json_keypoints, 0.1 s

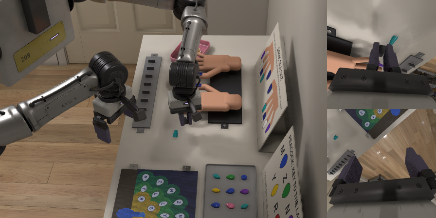R 505 -142 275, 0 0 -100, 0 -100 0, 94. L 514 146 68, 1 0 -100, -72 -70 0, 13. Base. Camera 1234 -853 1232, -46 58 -67, 81 58 -6
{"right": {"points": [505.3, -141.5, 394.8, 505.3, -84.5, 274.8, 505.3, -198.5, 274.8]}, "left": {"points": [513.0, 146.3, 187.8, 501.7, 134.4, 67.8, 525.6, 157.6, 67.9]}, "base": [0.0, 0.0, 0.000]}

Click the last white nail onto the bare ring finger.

{"right": {"points": [505.1, -141.5, 394.7, 505.2, -84.5, 274.7, 505.1, -198.5, 274.7]}, "left": {"points": [503.4, 153.6, 208.8, 499.7, 144.6, 88.8, 508.6, 162.5, 88.9]}}
